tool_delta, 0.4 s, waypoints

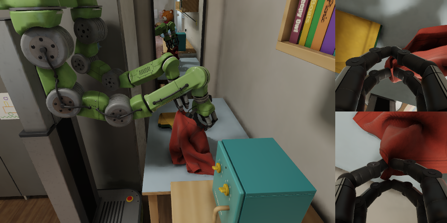R 160 478 742, 23 95 20, -65 -1 76, 0, tips 18 -9 145, 18 6 143, -18 5 143, -18 -5 143. L 69 476 910, 28 96 10, 33 0 -95, 0, tips 19 4 147, 18 -5 147, -18 -6 143, -18 9 146. Base. Camera 1444, -1 48 88, 100 2 0

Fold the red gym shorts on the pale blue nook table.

R494478456506489515500t500530480i500462471m500465473r500535473 L540521466494513516500t500466474i500547459m500538470r500457466 B500500500
